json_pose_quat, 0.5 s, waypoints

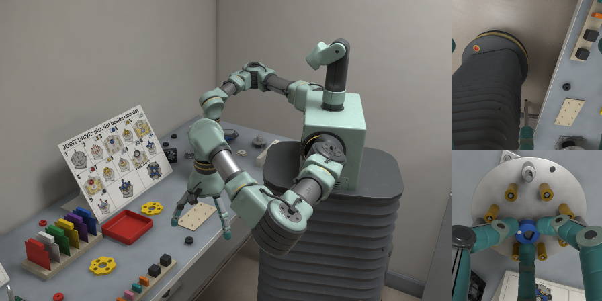R 439 -214 99, 0 0 -100, 49 87 0, 22, tips 0 -18 146, 16 10 146, -17 10 146. L 330 390 268, 1 0 -100, 94 34 0, 142, tips 0 82 147, 71 -41 147, -71 -41 147. Base. Camera 118 1382 1004, 15 -87 -47, -99 -17 1
{"right": {"position": [0.439, -0.214, 0.099], "rotation": [0.000, 0.252, 0.968, 0.001], "gripper": 0.022, "thumb": [0.000, -0.018, 0.146], "index": [0.016, 0.010, 0.146], "middle": [-0.017, 0.010, 0.146]}, "left": {"position": [0.330, 0.390, 0.268], "rotation": [0.002, 0.574, 0.819, 0.001], "gripper": 0.142, "thumb": [0.000, 0.082, 0.147], "index": [0.071, -0.041, 0.147], "middle": [-0.071, -0.041, 0.147]}, "base": [0.000, 0.000, 0.000]}

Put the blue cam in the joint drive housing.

{"right": {"position": [0.439, -0.213, 0.084], "rotation": [0.001, 0.257, 0.967, 0.002], "gripper": 0.007, "thumb": [0.000, -0.015, 0.145], "index": [0.013, 0.007, 0.144], "middle": [-0.013, 0.007, 0.144]}}
